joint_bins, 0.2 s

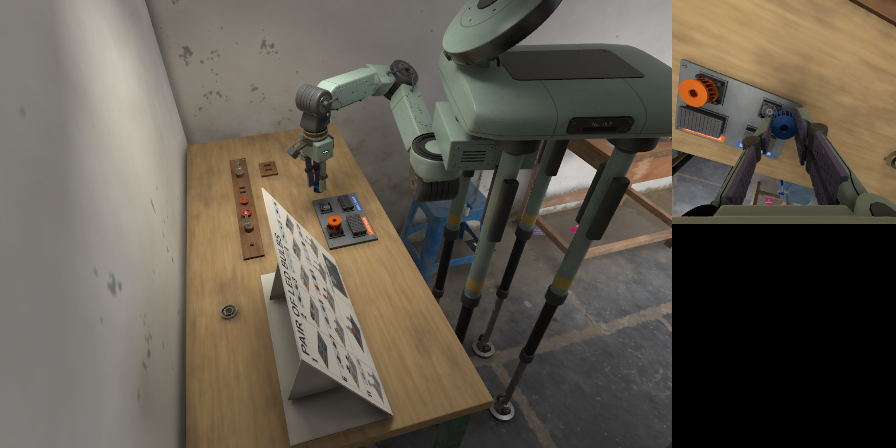R joints 83 110 -62 129 -58 97 16, 535 -64 974, 1 -1 -100, 60 -80 1, 29. Torso joints 600. Base. Camera 456 909 1657, 3 -76 -65, -100 -1 -3

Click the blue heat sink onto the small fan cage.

128 130 131 137 132 123 141 42 128 128 128 128
